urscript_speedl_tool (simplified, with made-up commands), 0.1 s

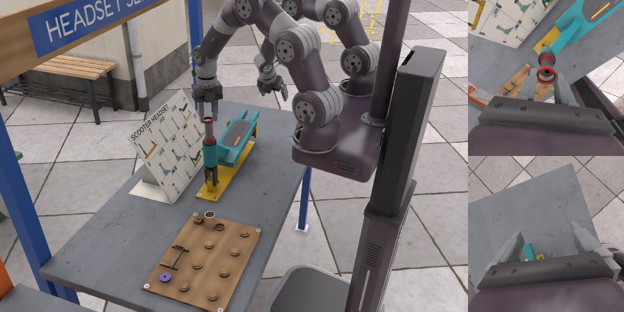R 167 797 1672, 26 84 47, 87 0 -49, 94. L -97 691 1277, -1 100 1, 96 0 29, 36. Base. Camera 1008, -1 55 83, 100 1 0

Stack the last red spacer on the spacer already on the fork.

right: speedl(in_tool([0.000, 0.000, 0.000, 0.00, 0.00, 0.00]), a=5)
right: rq_move(1)
left: speedl(in_tool([0.003, 0.012, 0.009, 0.00, 0.00, 0.00]), a=5)
left: rq_move(188)
set_base([0.000, 0.000, 0.00])
